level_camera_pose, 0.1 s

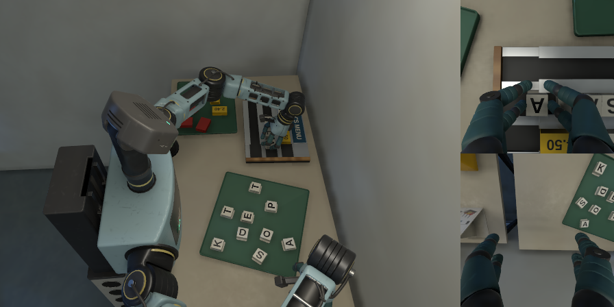R 183 860 244, 0 100 0, -8 0 100, 112, tips 19 -66 131, 19 66 131, -19 66 131, -19 -66 131. L 150 1122 908, -37 93 -1, -1 1 100, 16, tips 19 17 129, 19 -15 128, -19 -24 131, -19 24 131. Base. Camera 1162, 0 80 60, 100 0 0
R546715311500600500492500600112t500500500i500500500m500500500r500500500 L537780477463593499499501600016t500500500i500500500m500500500r500500500 B500500500

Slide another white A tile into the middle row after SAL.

L537781484463593499499500600016m500509498r500491498
